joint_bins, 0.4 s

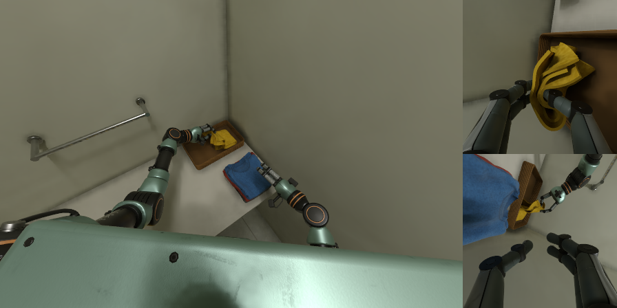R joints -33 1 125 67 -42 -96, 417 -97 234, 75 61 -24, -11 48 87, 21, tips 0 -20 146, 12 19 147, -12 19 147. L joints 21 8 65 61 -52 -69, 673 162 139, 62 -60 -50, -36 36 -86, 4, tips 0 10 145, 12 -10 147, -12 -11 147. Torso joints 842. Base. Head 5 57. Camera 122 7 790, 54 5 -84, 9 -100 0

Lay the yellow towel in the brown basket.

128 128 128 128 128 128 44 128 128 128 128 128 128 128 128 128 129 135 124 122 115 128 0 128 128 128 128 128 128 128 128 128 128 128 128 128 128 128
